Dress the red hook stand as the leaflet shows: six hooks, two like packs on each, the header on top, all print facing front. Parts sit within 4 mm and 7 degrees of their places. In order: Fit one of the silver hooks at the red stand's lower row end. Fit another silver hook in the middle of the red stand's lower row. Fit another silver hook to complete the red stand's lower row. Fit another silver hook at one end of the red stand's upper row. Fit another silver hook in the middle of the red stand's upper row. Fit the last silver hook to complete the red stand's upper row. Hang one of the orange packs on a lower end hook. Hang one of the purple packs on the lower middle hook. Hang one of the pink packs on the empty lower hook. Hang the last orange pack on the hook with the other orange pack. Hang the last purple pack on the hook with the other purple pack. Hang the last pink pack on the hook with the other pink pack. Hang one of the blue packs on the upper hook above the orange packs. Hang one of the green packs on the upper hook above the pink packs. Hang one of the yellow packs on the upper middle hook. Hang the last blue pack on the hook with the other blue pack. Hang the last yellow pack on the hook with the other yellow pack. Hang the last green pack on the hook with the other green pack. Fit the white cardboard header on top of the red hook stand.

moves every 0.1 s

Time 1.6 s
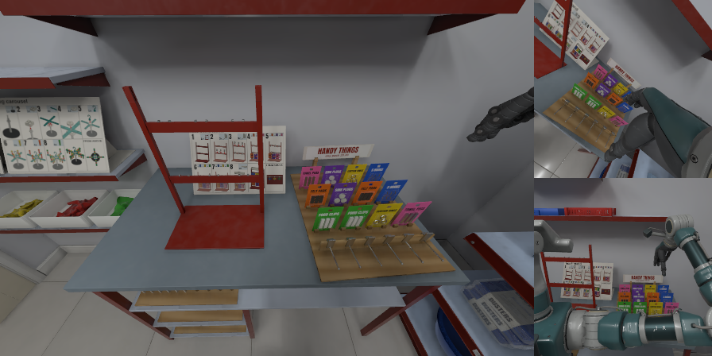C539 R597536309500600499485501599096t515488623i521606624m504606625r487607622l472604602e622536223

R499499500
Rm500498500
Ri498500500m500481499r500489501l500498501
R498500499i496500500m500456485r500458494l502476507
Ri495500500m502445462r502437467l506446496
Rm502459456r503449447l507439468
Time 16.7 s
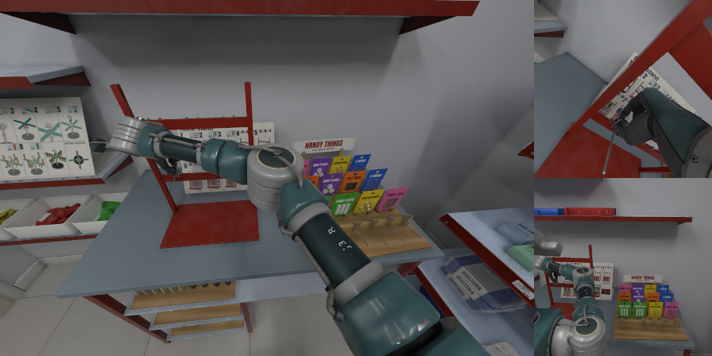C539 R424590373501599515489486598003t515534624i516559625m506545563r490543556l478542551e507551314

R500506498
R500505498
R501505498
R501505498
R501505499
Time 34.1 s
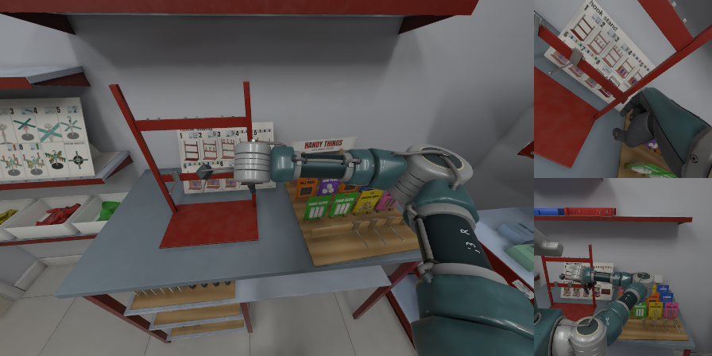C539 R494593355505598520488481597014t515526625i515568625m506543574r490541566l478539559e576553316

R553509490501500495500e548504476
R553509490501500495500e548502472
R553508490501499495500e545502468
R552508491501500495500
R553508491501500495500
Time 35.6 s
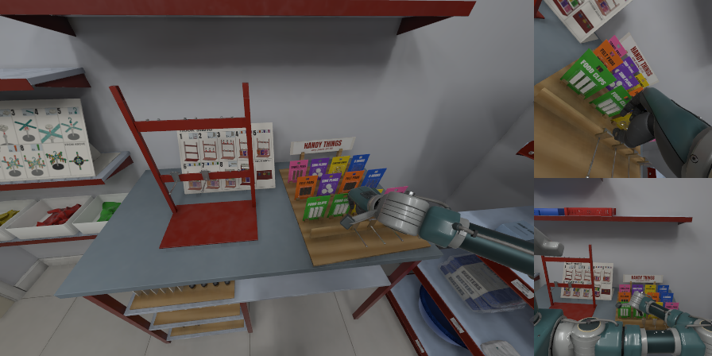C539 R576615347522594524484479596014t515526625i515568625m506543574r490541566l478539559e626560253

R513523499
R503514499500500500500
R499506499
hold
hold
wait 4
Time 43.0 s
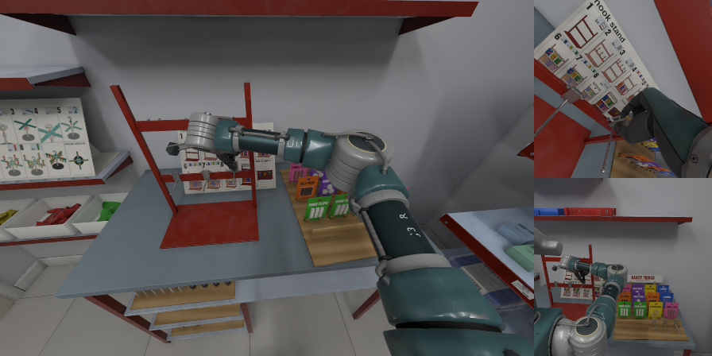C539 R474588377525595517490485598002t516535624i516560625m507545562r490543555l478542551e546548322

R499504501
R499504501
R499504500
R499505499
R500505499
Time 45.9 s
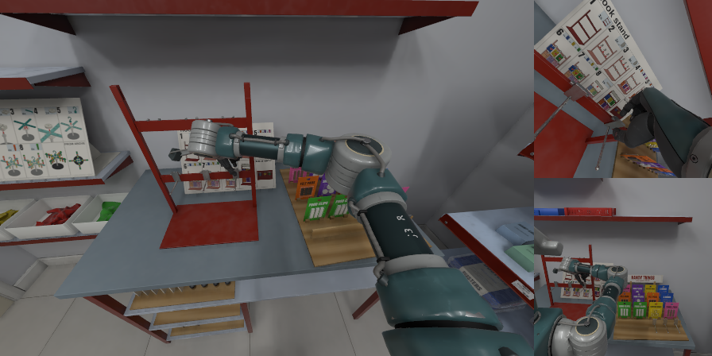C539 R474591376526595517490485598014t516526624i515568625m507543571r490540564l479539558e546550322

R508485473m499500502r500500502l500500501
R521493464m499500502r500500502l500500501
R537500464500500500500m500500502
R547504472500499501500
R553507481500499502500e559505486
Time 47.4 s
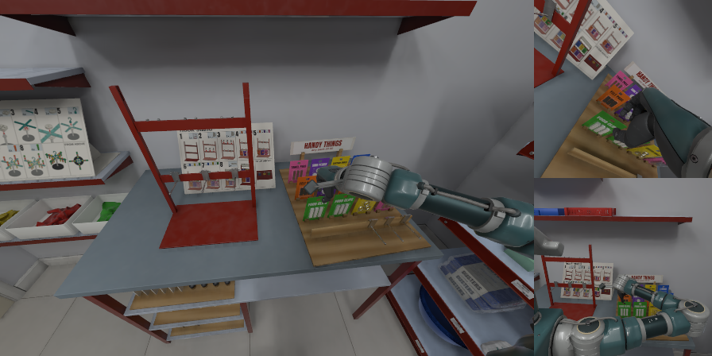C539 R549599352504598520486481597014t516526624i515568625m507543574r490540566l478539560e619559275

R556512493500498505500
R555512494501498505500
R555514495501498504500
R555516496
R554518497500500502500e505499465
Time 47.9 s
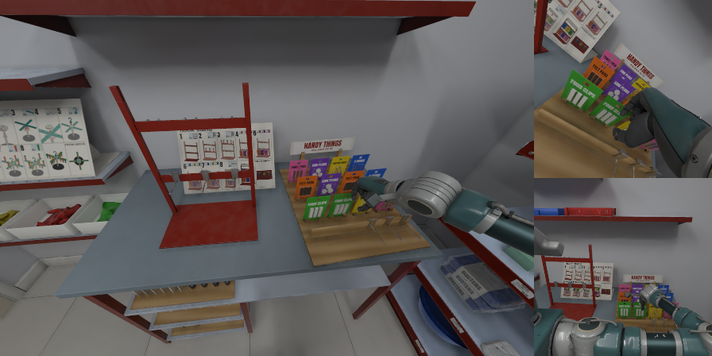C539 R578607350497598520484480597014t516526624i515568625m507543574r490540566l478539560e627559248

R549522498500500501500e503500473
R543526498e502500482
R530527498e501499491
R514523499e501500498
R503515499
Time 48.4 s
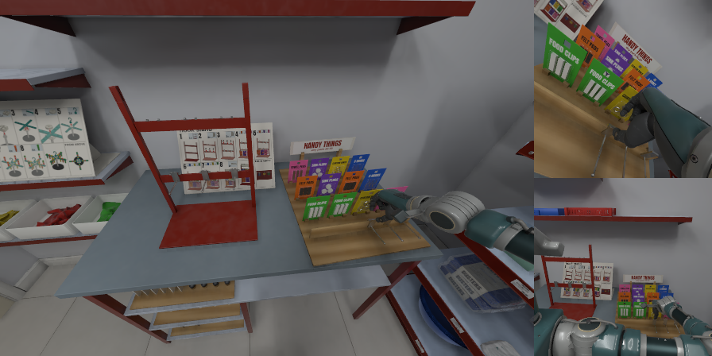C539 R594620350496598520484480597014t516526624i515568625m507543574r490540566l478539560e627559240

hold
R498501499
hold
hold
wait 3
R500504498501500500500
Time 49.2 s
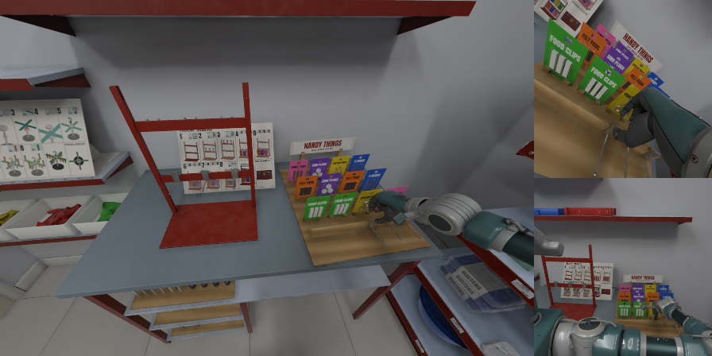C539 R594621350496598520484479596014t516526624i515568625m507543574r490540566l478539560e627559240

R501509498
R501514498
R500515499
R499514499
R499511498
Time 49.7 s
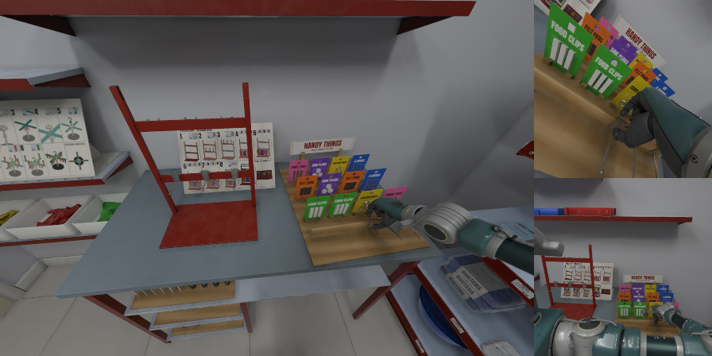C539 R594628350496598521484479596014t516526624i515568625m507543574r490540566l478539560e627559242

R499506498
hold
R498500499
hold
hold
Rt500503500i500498500
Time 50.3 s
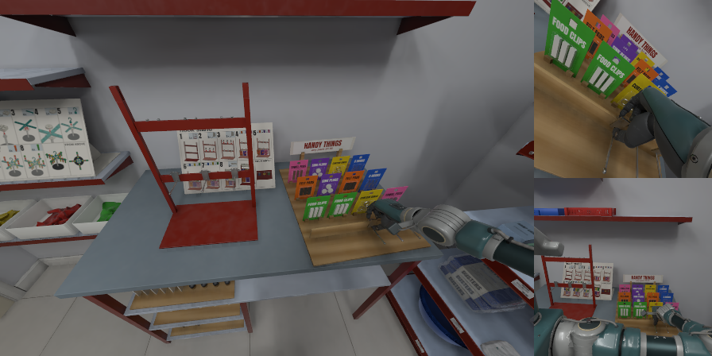C539 R594629349496598521484479596014t516526624i515568625m507543574r490540566l478539560e627559242

Rt500505500i500496500
Ri500496500
Rt499505500i500496500
Rt499504500i500496500
Rt499504500i500495500
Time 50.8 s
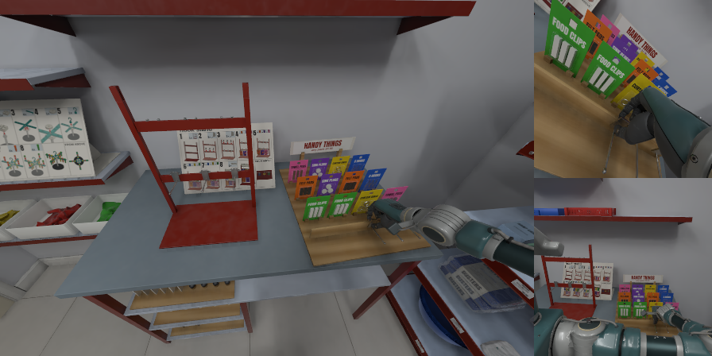C539 R594629350496598521484479596005t515533625i515562625m507543574r490540566l478539560e627559242

Rt500505500i500495500
Rt500501500i500499500
Rt501505498i501495498l501500499
Rt501509497i501491497m500500497r500500497l501500498
R499499499t501512496i502489496l501500497
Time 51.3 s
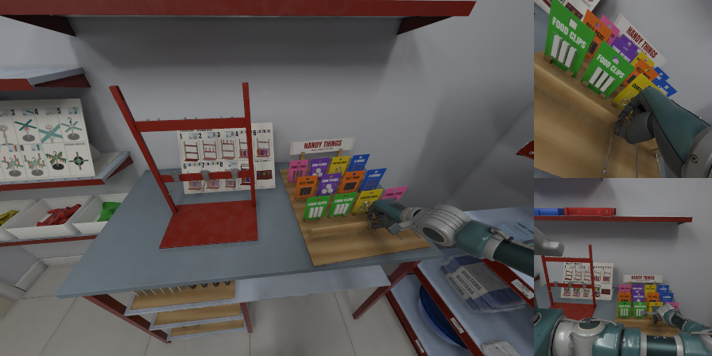C539 R594629349496598521484479596002t515534624i516560625m507543573r490540564l479539558e627559242

R499494499m500500497r500500497
R499488499t501512496m500500497r500500497l501500497
R498483499m500500497
R498480499m500500497r500500497l501501498
R499480499m500500497r500501497l500500498
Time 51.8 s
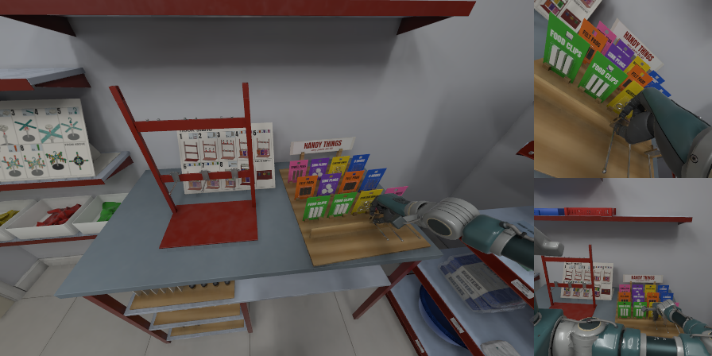C539 R594622350496598521484479596002t515535624i516560625m507544568r490540560l479539554e627559240

R499483499
R499490499i501489497m500500497r500501497l500500498
hold
Rm500500497r500501498l500501499
hold
R497498499
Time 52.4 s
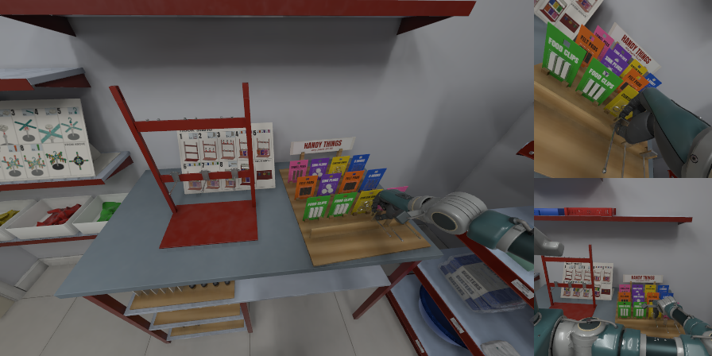C539 R594619350496598521484479596002t515535624i516560625m507544564r490542557l479540552e627559239

R490495499i502489496m500501499r499501499l500501499
R481491498
R466484498
R455479497
R448475498
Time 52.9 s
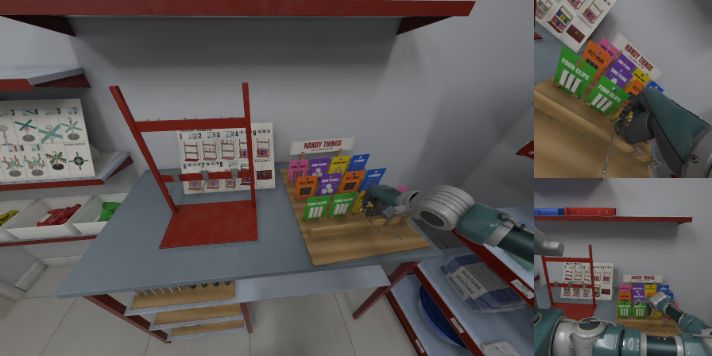C539 R582613349496598521484478596002t515535624i516560625m507545563r489543556l478541551e627559243

R447475499
R446475501500501501500
R446476501
R446476501499500500500
R446476501
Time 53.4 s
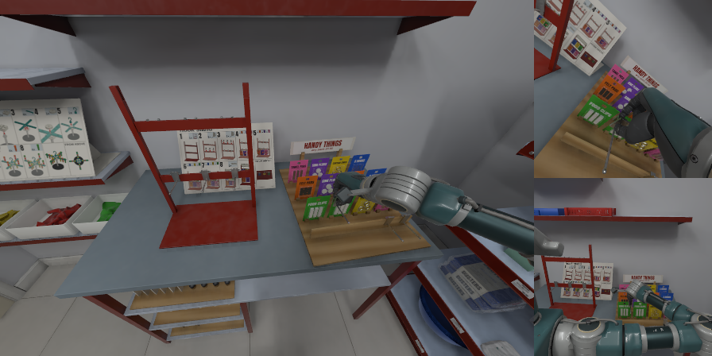C539 R555600350496598521485479597002t515535624i516560625m507545563r489543556l478541551e624560261

R446476501499501500500
R446476501
R446475501
R446475502499501499500e466478550
R446475503e462472547
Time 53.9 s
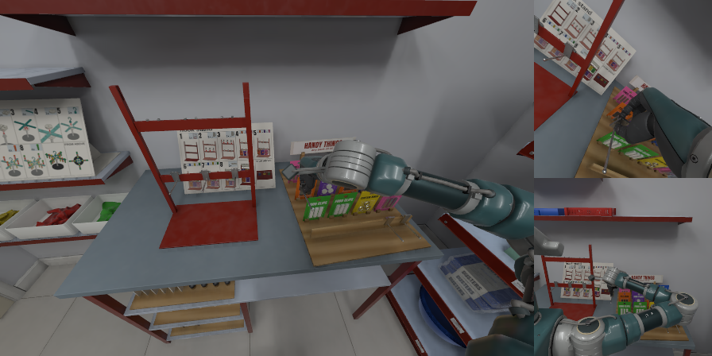C539 R527588351497598520486480597002t515535624i516560625m507545563r489543556l478541551e611556289

R446474503e458476543
R447476502499501500500e456482539
R448475503e454480534
R447473503500501500500
R447473502500501500500
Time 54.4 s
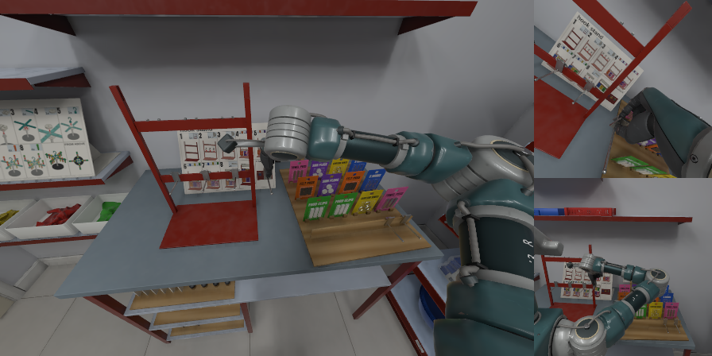C539 R500575353498598519488481598002t515535624i516560625m507545563r489543556l478541551e587544309

R447474502500501500500
R448474503500501500500
R448474502500501500500e448481512
R448473502e448479507
R448474501500501500500e448480503
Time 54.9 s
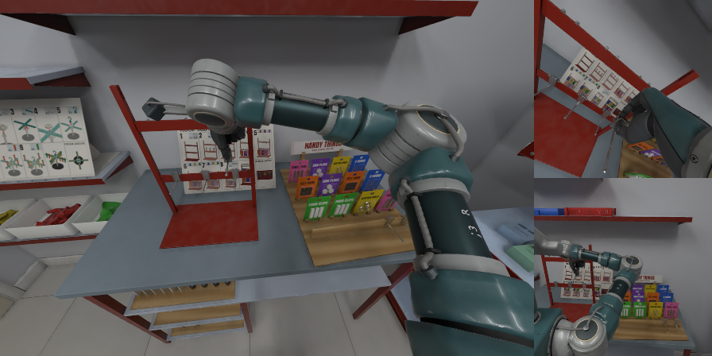C539 R473561355499598518490482598002t515535624i516560625m507545563r489543556l478541551e559534317

R448473502
R448473502
R448473503
R448474504
R448475505e445481481
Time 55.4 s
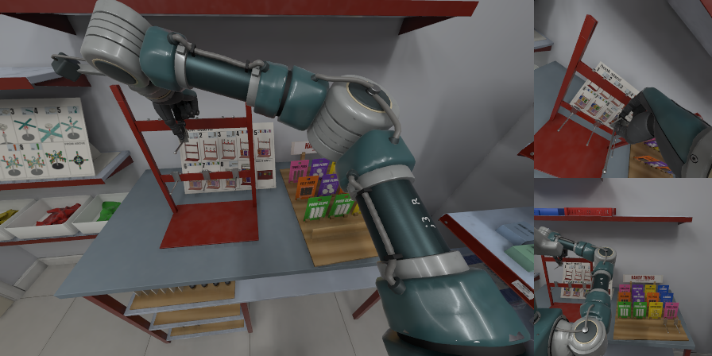C539 R447548357499599517491483598002t515535624i516560625m507545563r489543556l478541551e531526315

R449476508e443480475
R452477511501500501500e440488472
R463485518
R476493525
R489499526
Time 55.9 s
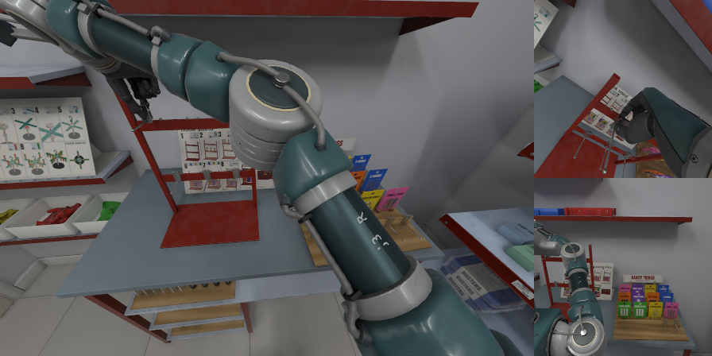C539 R425539365499599516491484598002t515535624i516560625m507545563r489543556l478541551e503522302

R497502520
R501501511
hold
hold
R502500499
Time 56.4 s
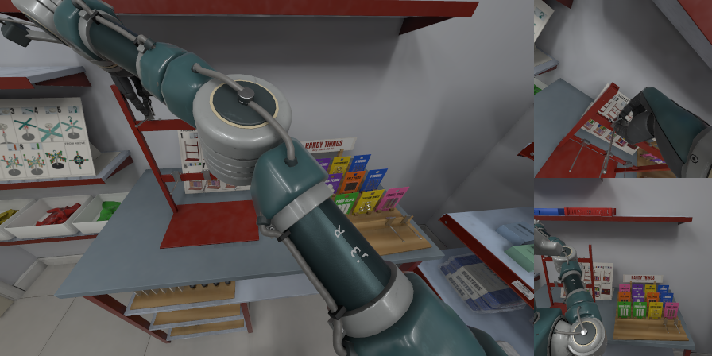C539 R424539370499599517491483598002t515535624i516560625m507545563r489543556l478541551e497524299

hold
hold
hold
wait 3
R502500498
hold
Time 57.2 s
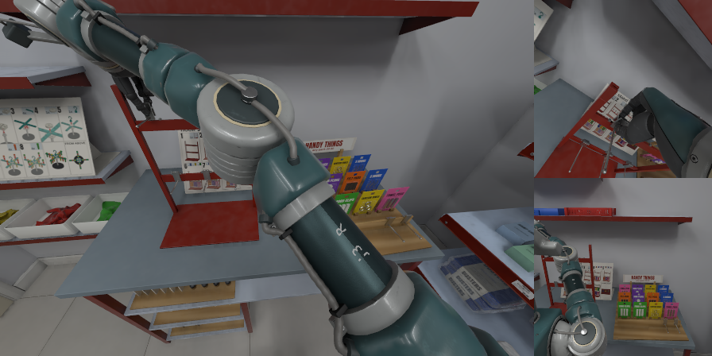C539 R424540371498598517491483598002t515535624i516560625m507545563r489543556l478541551e498524299

hold
R501500498
hold
R501501498
R502502500499501499500e495498494
R502502501e494498493
R501502500e496499497
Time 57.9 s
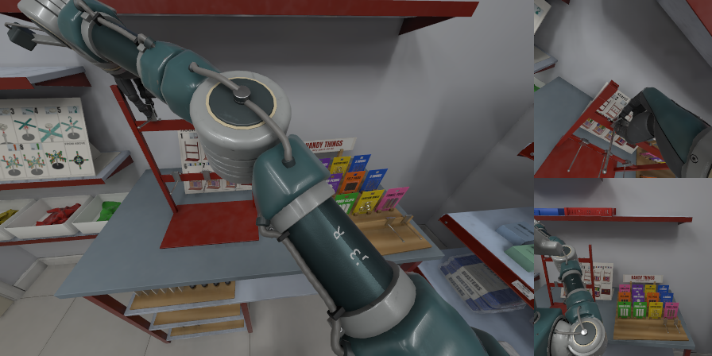C539 R425541371500599516492484598002t515535624i516560625m507545563r489543556l478541551e497523298

R501504500
R502504501
R501504501
R501504500t502511497l500501500
R501505498
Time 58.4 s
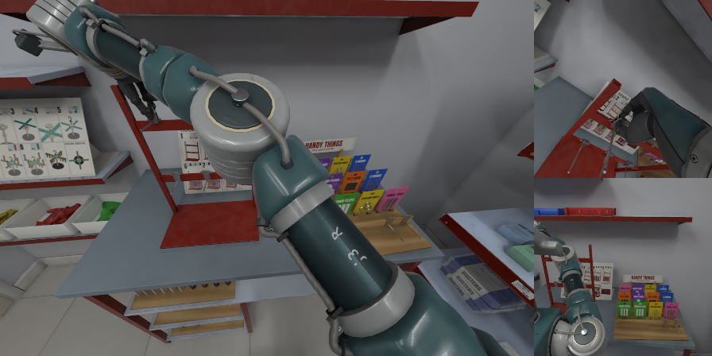C539 R425543372500599516491484598002t515535624i516559625m507545563r489543556l478541551e497524299

R502505498
R501506497
R500506497
R501499498
hold
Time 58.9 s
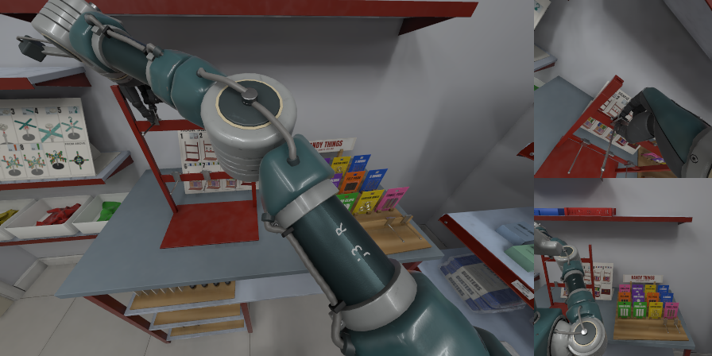C539 R425544372499599517492483598002t516536624i516560625m507545563r489543556l478542551e498524300

hold
hold
hold
hold
R501497498499500500500
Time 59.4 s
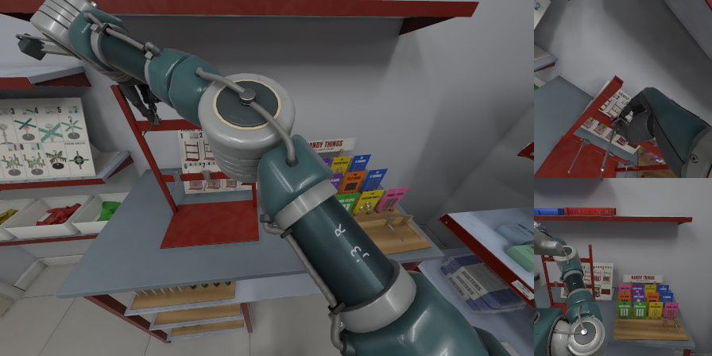C539 R425544372500599516491484598002t516536624i516560625m507545563r489543556l478542551e498524300

R501495498498499500500
hold
hold
hold
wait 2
R502500498499500500500
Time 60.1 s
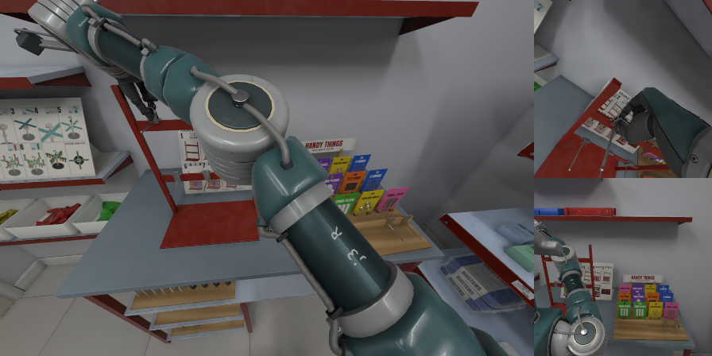C539 R425543372500599514491486599002t516536624i516560625m507545563r489543556l478542551e497524299

hold
R502501498499499500500
R502502498
R502504499
R502505498
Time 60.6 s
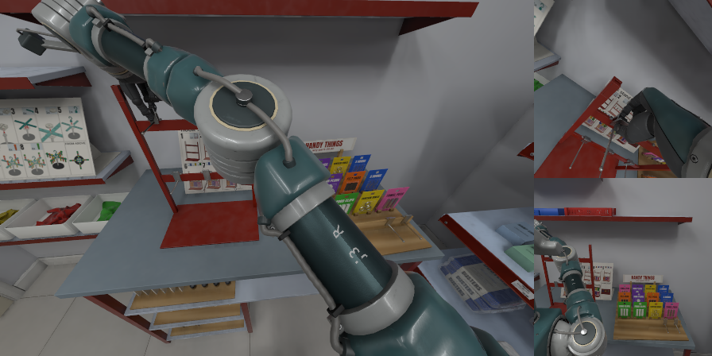C539 R425544372499599513490487599002t516535624i516560625m507545563r489543556l478542551e498524300

R501499499
R501499500
hold
hold
Rt499511497
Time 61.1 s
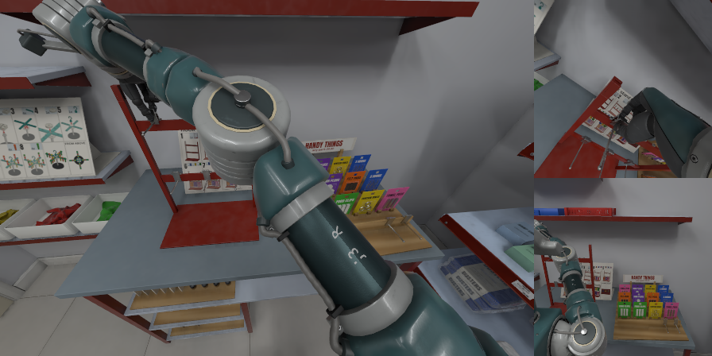C539 R425544372500599513490487599002t516535624i516560625m507545563r489543556l478542551e497524299

hold
R502499498
R502498496
R502497494
R502497492
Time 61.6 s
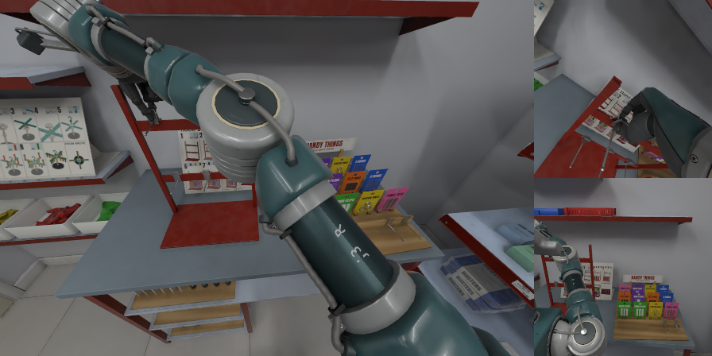C539 R425543371500599513490487599002t515535625i516560625m507545563r489543556l478542551e498523300

R502497492
R501498494
hold
hold
R501500498
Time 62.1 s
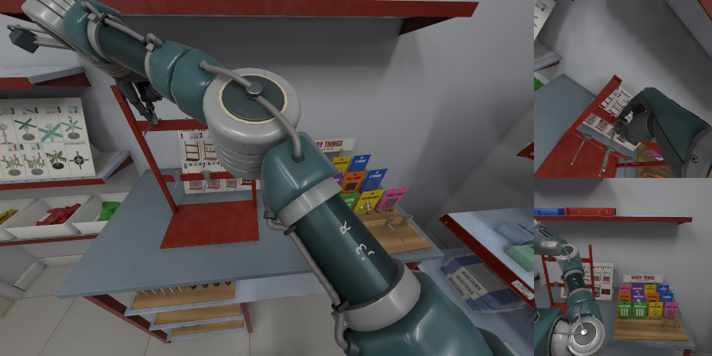C539 R425543369499599513490487599002t515535625i516560625m507545563r489543556l478542551e500523300

Rt502511496
hold
hold
R503499499 B500501500
R506500499 B500503501
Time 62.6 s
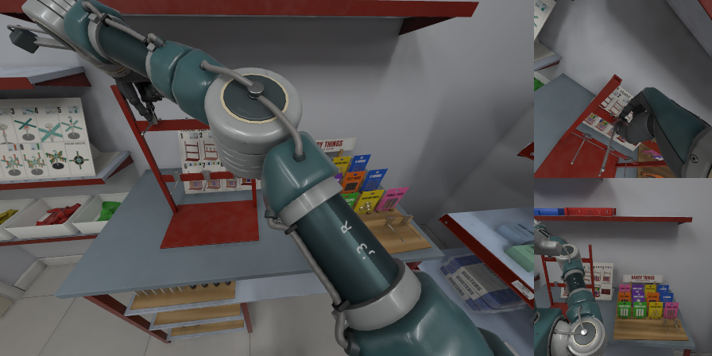C539 R426543369500599513490487599002t515535624i516560625m507545563r489543556l478542551e500522301

R509500500500501500500 B501506502
R511500500 B501509503
R513500500 B501511503
R515500500 B501513503
R518499500499501500500 B502514503
